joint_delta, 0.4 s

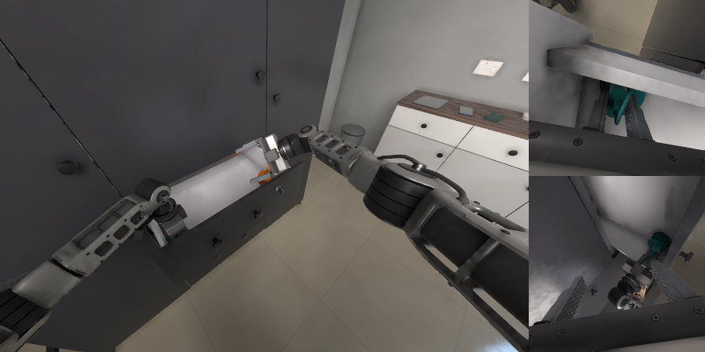R joints 73 -4 -79 22 137 -68 -150, 574 108 256, -10 88 -46, -47 -45 -76, 94. L joints 17 39 -23 94 -138 94 160, 411 314 76, 0 0 -100, 64 77 0, 24. Torso joints 444. Base. Head 6 42. Camera 123 8 624, 74 7 -67, 10 -100 0

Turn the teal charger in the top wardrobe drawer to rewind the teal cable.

L500501501500501500499524 B500500500 E500500
